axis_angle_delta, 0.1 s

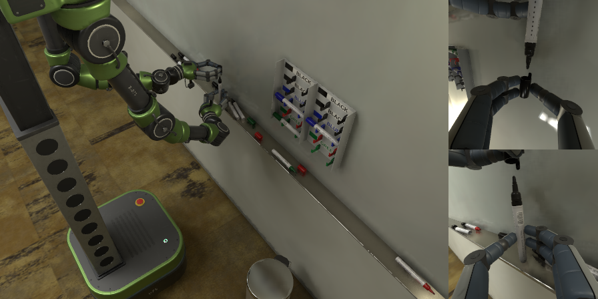R 582 10 50, 82 57 1, 57 -82 0, 11, tips 0 -18 144, 12 10 146, -12 10 146. L 579 18 168, 82 -57 0, 57 82 0, 13, tips 0 18 145, 12 -12 146, -12 -12 146. Base. Camera -121 -1077 1153, 36 55 -75, 82 -57 -2

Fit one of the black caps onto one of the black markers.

right position: 0.0 0.0 0.0; gripper: 0.0; thumb: 0.0 0.7 -0.2; index: 0.0 -0.5 -0.2; middle: 0.0 -0.5 -0.2
left position: 0.0 0.2 -0.1; gripper: 0.0; thumb: 0.0 -0.6 -0.2; index: 0.0 0.6 -0.2; middle: 0.0 0.5 -0.2
base: 0.0 0.0 0.0
